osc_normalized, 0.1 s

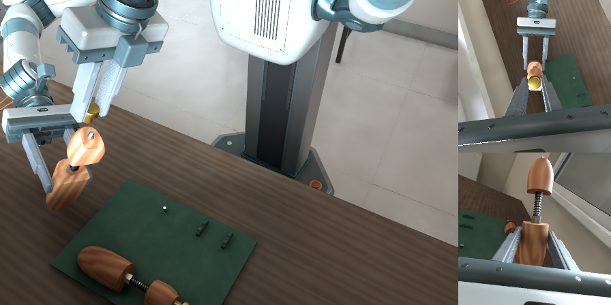R 686 -37 187, 41 89 -19, 87 -32 38, 57. L 635 23 349, 27 -36 -89, -93 14 -33, 27. Base. Camera 893 441 748, -56 -37 -74, -56 83 1

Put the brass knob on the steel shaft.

[0.000, 0.000, 0.000, 0.000, 0.000, 0.000, 0.27, 0.000, 0.008, -0.004, -0.014, 0.000, -0.006, 1.00, 0.000, 0.000, 0.000]
